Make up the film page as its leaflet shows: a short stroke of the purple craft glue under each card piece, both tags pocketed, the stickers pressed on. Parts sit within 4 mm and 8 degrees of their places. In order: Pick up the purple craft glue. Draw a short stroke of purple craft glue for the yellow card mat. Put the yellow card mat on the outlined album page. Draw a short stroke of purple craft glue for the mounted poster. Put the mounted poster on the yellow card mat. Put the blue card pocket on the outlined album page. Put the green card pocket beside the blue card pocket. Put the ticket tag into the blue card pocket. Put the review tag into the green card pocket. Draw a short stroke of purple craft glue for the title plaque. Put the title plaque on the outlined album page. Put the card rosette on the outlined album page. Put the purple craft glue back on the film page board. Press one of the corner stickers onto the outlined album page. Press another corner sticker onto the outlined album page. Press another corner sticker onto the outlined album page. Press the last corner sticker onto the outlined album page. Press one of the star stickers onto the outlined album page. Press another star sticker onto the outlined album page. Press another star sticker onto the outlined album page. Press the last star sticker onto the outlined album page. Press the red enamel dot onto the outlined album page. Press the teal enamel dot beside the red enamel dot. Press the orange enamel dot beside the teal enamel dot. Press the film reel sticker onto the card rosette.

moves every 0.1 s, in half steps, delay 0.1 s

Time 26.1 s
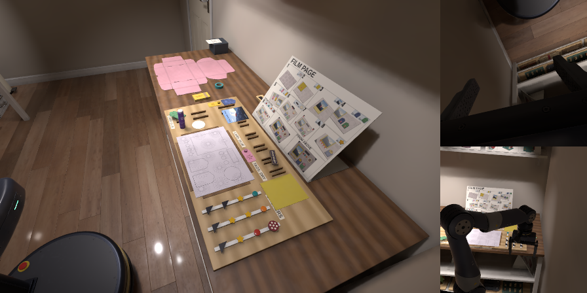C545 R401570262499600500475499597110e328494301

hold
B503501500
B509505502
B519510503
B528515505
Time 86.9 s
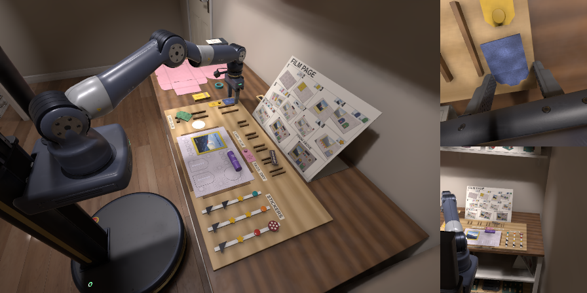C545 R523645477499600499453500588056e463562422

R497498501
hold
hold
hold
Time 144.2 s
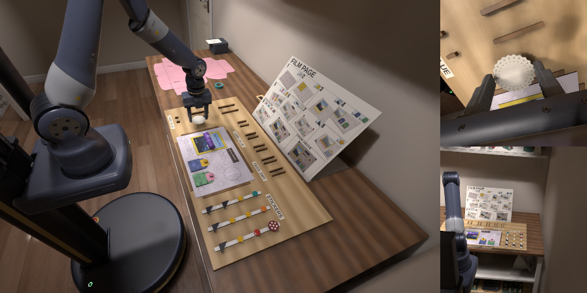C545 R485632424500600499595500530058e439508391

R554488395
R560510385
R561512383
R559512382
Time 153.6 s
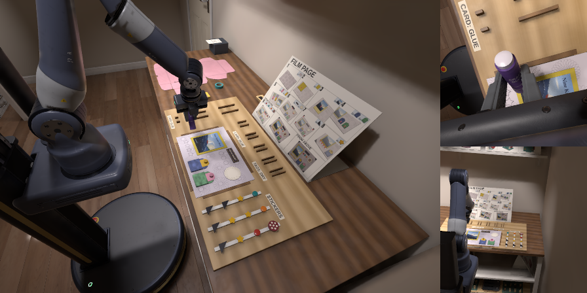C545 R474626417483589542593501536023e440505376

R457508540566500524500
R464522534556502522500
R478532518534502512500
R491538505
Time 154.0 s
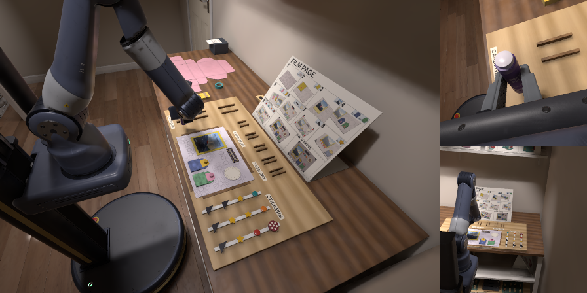C545 R466629425472558576594500535023e457516375

R496530498502500501500
R498520499
R498510499
hold
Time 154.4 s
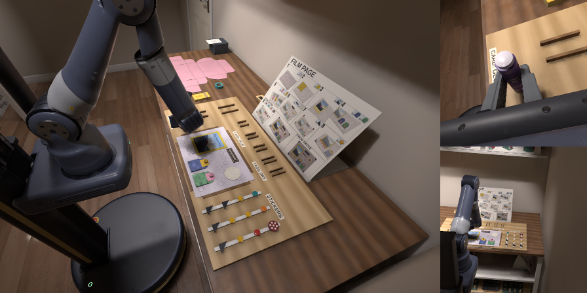C545 R466634425471556578594499535023e461520375

hold
R500504500500500500522
hold
hold
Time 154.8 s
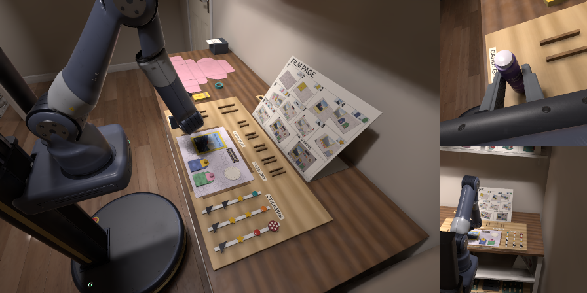C545 R466635425471555578594499535040e462520375

R498498499
hold
hold
R500498496
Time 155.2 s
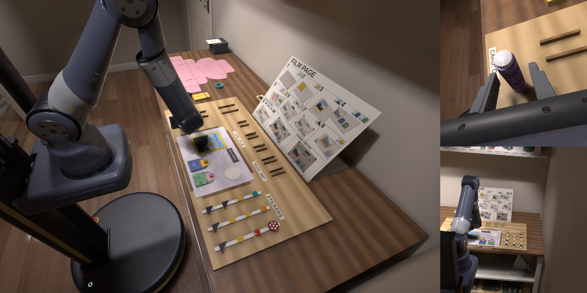C545 R466634425471556578594499535045e461520375

R501496494
R504490486
R508480473
R513470462
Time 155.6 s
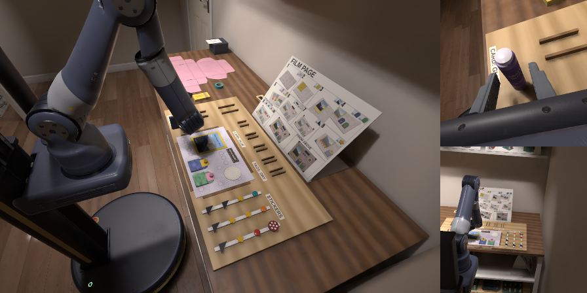C545 R467632422472556578594499535045e460518373

R515468458
R518476453495502502500
R518490447485504504500
R522500429476510504500
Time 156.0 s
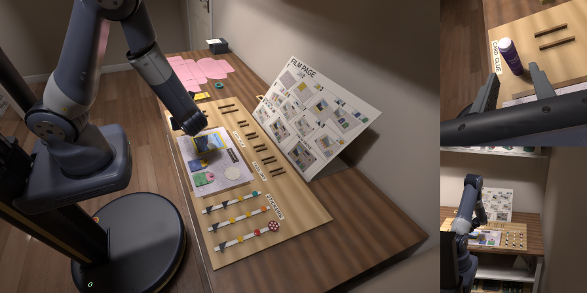C545 R471628412472559575594502533045e456514366

R531506406466516506500
R536506389460520506500
R539506384458522505500
R540506382458524505500
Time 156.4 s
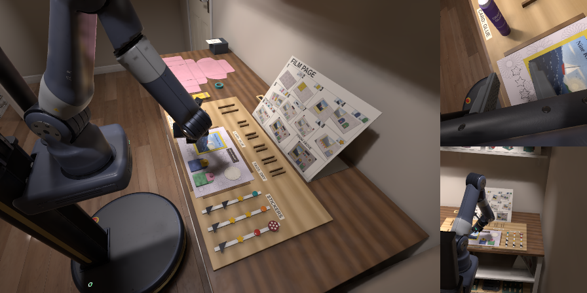C545 R479629386479579558598515514045e450510357

R540508382459524503500
R540508382460524501500
R542506381459526498500
R541506380459528498500
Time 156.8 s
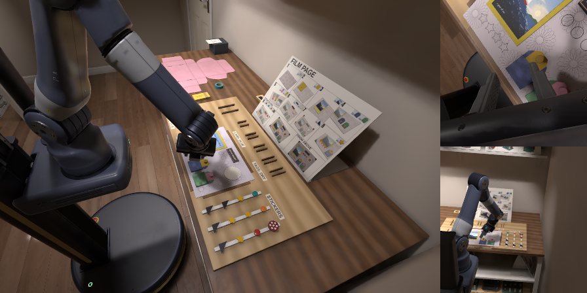C545 R487631363486591538598517494045e447508351

R540506382460528497500
R540508382461528493500
R541508384462528491500
R536506400468526492500
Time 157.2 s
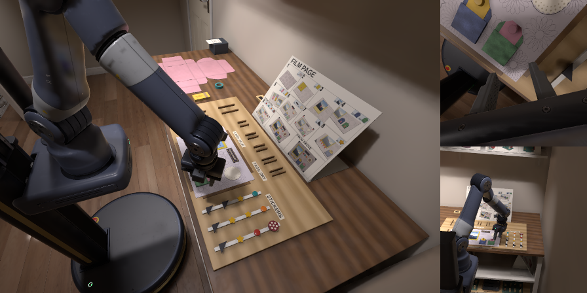C545 R495632337495599513594509469045e447509346

R527504424475520493500
R516502452483512494500
R507500479
R502500496
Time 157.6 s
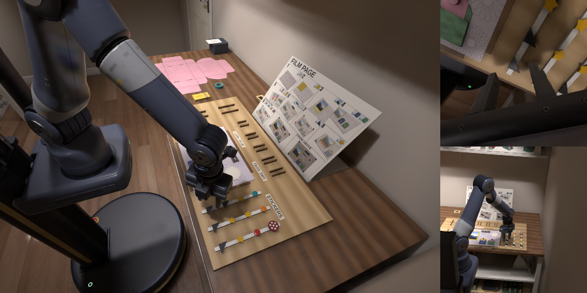C545 R499633325499600500591501458045e448510344

hold
hold
hold
R494516499500500500484
R490532498
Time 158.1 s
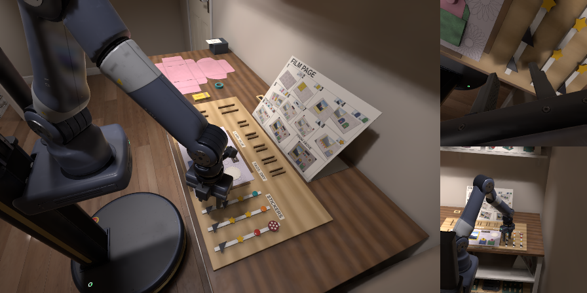C545 R498634325499600500591501459039e448510344

R490538498
R494534499
R496526500
R497518501
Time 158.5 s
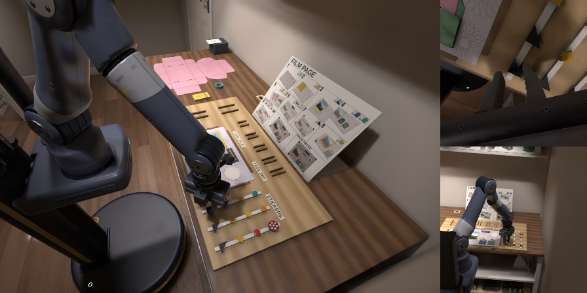C545 R497641325499600500591501459029e452514342

R500510500
hold
hold
hold
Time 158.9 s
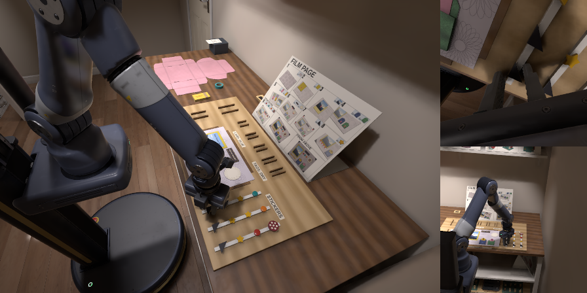C545 R497643325499600500591501459029e453514342

R498498499500502500483
hold
hold
hold
hold
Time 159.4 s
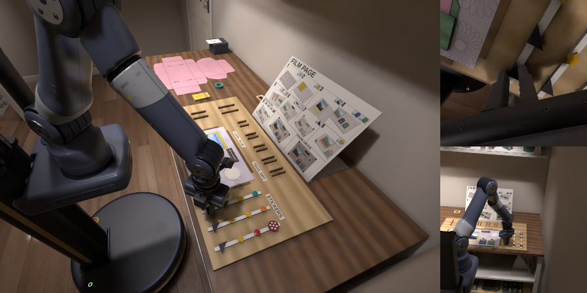C545 R497643325499600500591501458016e453514342

hold
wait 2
R499476502
R496454509
R481450540
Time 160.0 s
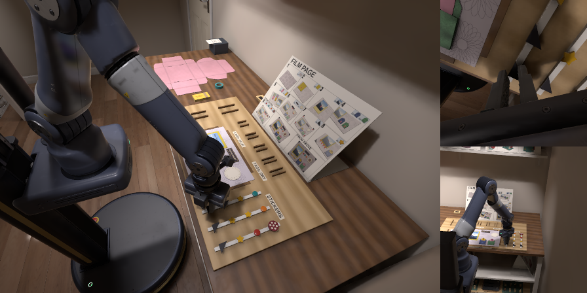C545 R497638326499600500591501458016e450512343

R466462572
R459480593
R454494604
R452500608
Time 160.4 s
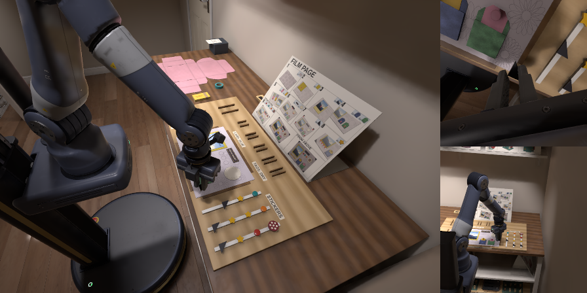C545 R489633345499600500591501458016e442505354

R451500610
R451500610
R451500610
R451500610
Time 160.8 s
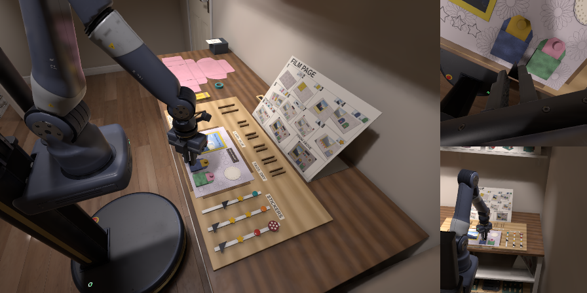C545 R479633369499600499591500458016e436502366

R451500610
R453500610
R452502608
R456510599
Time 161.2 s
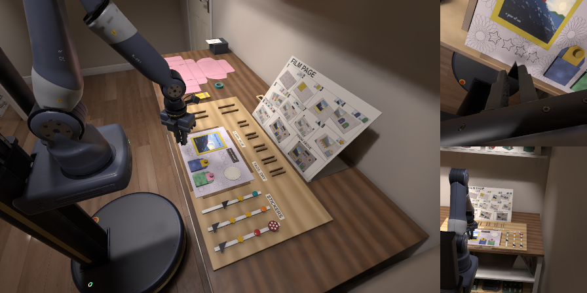C545 R468633393499600499591500458016e431501377

R464518582
R478530552
R493538521
R501526503
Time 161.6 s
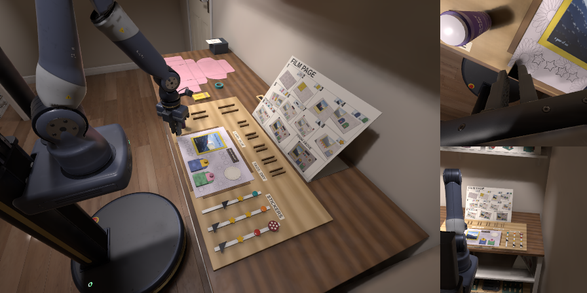C545 R463640405499600499591500458016e434504386

hold
hold
R499510497
R499518497
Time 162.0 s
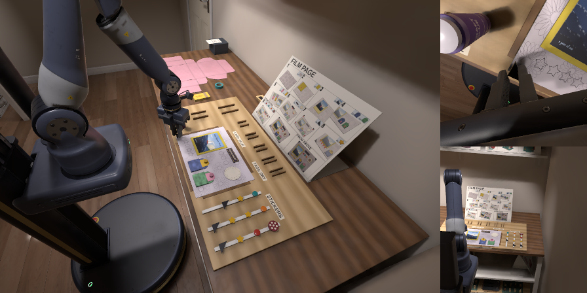C545 R463642405499600500591501458016e436505387

R501518498
R500514500
hold
hold
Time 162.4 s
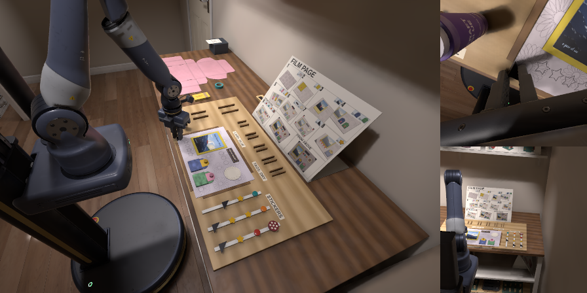C545 R463644405499600499591500458016e438507388

R500504500500500500513
hold
hold
hold
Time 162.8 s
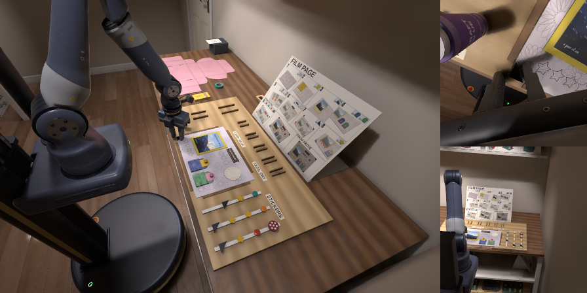C545 R463645405499600499591500458029e438507389

hold
R499498497
R499492497
R503470495
R507452486
R521456450
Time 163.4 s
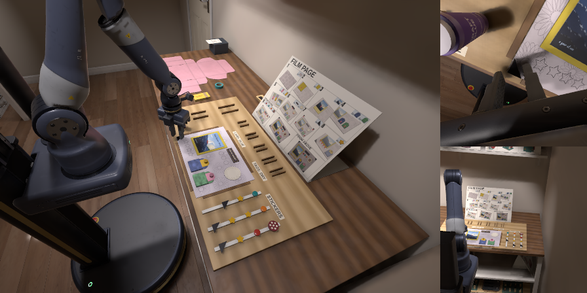C545 R464639404499600499591500458029e434504385

R538472414
R547484394
R549492386
R552496385
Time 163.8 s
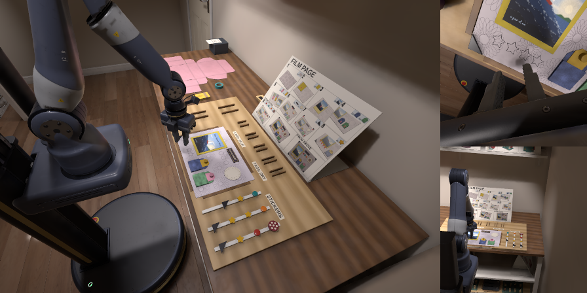C545 R473635383499600500591501458029e435502372

R552498385
R552498385
R552498385
R552498385498498499500
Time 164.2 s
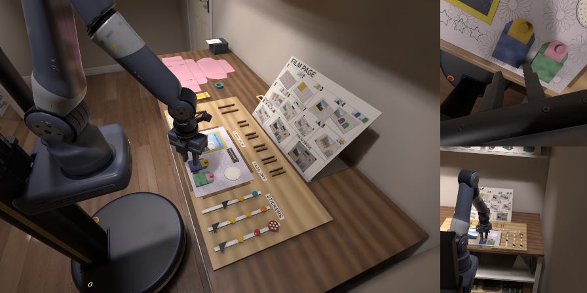C545 R484634358499600501591501458029e440503360

R552498385
R552498383
R552498385
R551498387
